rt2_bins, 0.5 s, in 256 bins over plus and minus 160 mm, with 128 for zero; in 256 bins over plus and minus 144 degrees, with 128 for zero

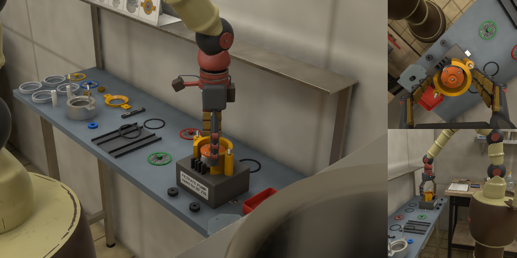R 500 -222 114, 0 0 -100, 88 48 0, 108. Camera -467 -687 748, 78 41 -48, 47 -88 0

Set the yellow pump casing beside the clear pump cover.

0 128 128 128 128 128 128 85
